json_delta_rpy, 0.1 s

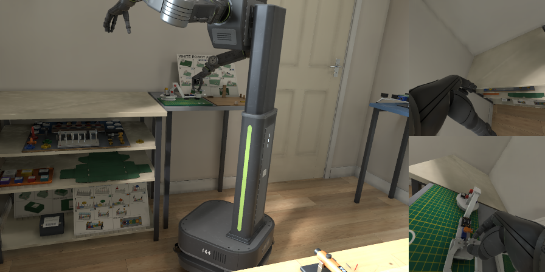R 444 -337 871, -6 16 -99, 90 44 2, 6, tips 13 26 104, 13 51 106, 6 38 53, -8 36 47, -18 35 43. L 380 401 1196, 0 0 -100, -100 0 0, 81, tips 13 10 103, 18 -89 104, 3 -90 105, -11 -90 102, -24 -88 86. Base. Camera -635 1472 1205, 46 -84 -29, -86 -50 6

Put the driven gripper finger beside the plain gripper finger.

{"right": {"position": {"x": -0.3, "y": 0.2, "z": -0.7}, "rotation": {"roll": -0.8, "pitch": -0.5, "yaw": 0.0}, "grip": 0.00}}
